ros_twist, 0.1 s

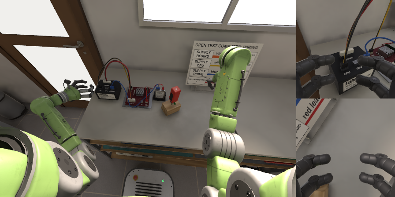R 549 -336 1081, 20 -28 -94, -82 -57 -1, 45, tips 18 -31 131, 18 30 131, -18 31 131, -18 -30 131. L 570 414 1021, 83 -44 -34, -47 -88 0, 35, tips 18 26 130, 18 -25 131, -18 -25 131, -18 25 130. Base. Camera 106 8 1587, 58 5 -81, 9 -100 0

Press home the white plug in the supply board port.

right_twist: {linear: {x: 0.000, y: 0.000, z: 0.000}, angular: {x: 0.00, y: 0.00, z: 0.00}}
right_gripper: {position: 0.045}
right_thumb: {thumb_x: 0.000, thumb_y: 0.000, thumb_z: 0.000}
right_index: {index_x: 0.000, index_y: 0.000, index_z: 0.000}
right_middle: {middle_x: 0.000, middle_y: 0.000, middle_z: 0.000}
right_ring: {ring_x: 0.000, ring_y: 0.000, ring_z: 0.000}
left_twist: {linear: {x: -0.052, y: 0.020, z: 0.024}, angular: {x: -0.01, y: 0.01, z: 0.05}}
left_gripper: {position: 0.035}
left_thumb: {thumb_x: 0.000, thumb_y: 0.000, thumb_z: 0.000}
left_index: {index_x: 0.000, index_y: 0.000, index_z: 0.000}
left_middle: {middle_x: 0.000, middle_y: 0.000, middle_z: 0.000}
left_ring: {ring_x: 0.000, ring_y: 0.000, ring_z: 0.000}
cmd_vel: {linear: {x: 0.000, y: 0.000}, angular: {z: 0.00}}
